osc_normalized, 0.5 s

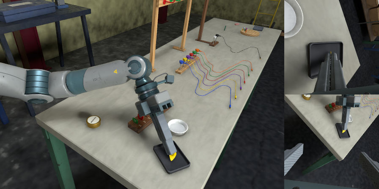R 543 -83 214, 43 62 -66, 90 -24 37, 128. L 756 141 29, 25 -63 -73, 27 -68 68, 0. Camera 560 -230 499, 22 80 -56, 97 -24 4

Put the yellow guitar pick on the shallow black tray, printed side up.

[0.000, 0.000, 0.000, 0.000, 0.000, 0.000, -1.00, 0.001, 0.006, -0.002, 0.000, 0.000, 0.000, 0.84]
